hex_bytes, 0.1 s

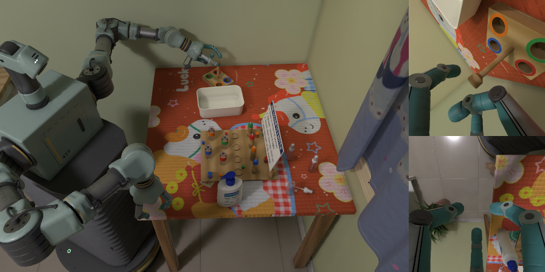R -185 897 467, 0 100 0, 48 0 87, 45, tips 0 -31 146, 27 15 146, -27 15 146. L 26 979 1257, 84 53 -13, -52 85 8, 50, tips 0 -28 102, 31 -18 147, -31 -18 147. Base. Camera 1102, -2 77 64, 100 3 0

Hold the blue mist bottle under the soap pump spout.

800800800800800800AE280080080080080080080080080080A79A7BE800800800A55800800800800800800800800800800800800
